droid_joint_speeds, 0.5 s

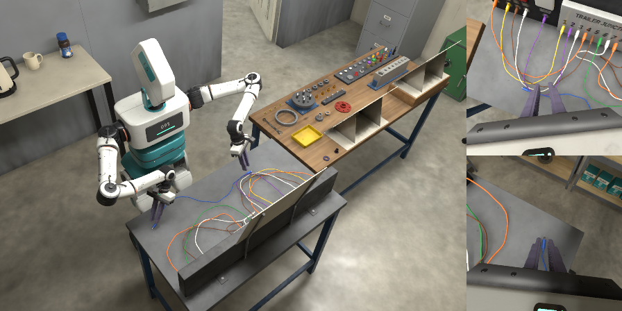R joints 87 32 -111 127 -113 103 -14, 352 -224 53, 18 -46 -87, -93 -37 0, 19. L joints 119 62 -118 128 -99 80 -87, 423 291 160, 26 14 -95, 47 -88 0, 22. Torso joints 383. Base. Camera 1389 -667 1716, -50 45 -74, 63 78 4

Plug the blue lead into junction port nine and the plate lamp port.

[-0.04, -0.01, -0.04, -0.01, -0.07, -0.02, 0.01, 0.85, 0.00, 0.00, 0.00, 0.00, 0.00, 0.00, 0.00, 0.83, 0.000, 0.000, 0.000, 0.000]
